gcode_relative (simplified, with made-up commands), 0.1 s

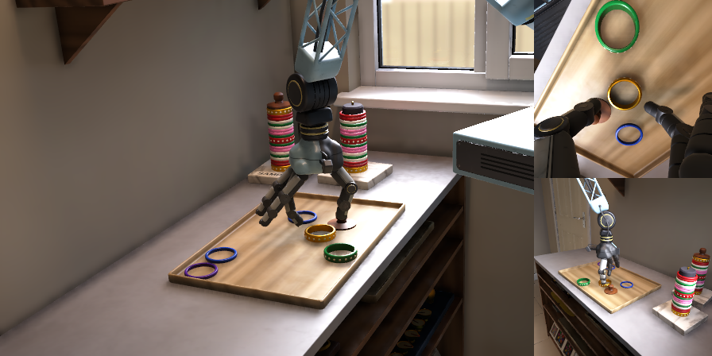R 474 314 57, 0 -1 -100, 46 89 0, 74, tips 0 -50 176, 30 125 157, 0 47 178, -30 124 157. Camera -700 1263 671, 78 -54 -33, -59 -80 -8

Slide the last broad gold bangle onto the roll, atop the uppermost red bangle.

G91 G1 X-1.5 Y1.1 Z-0.1
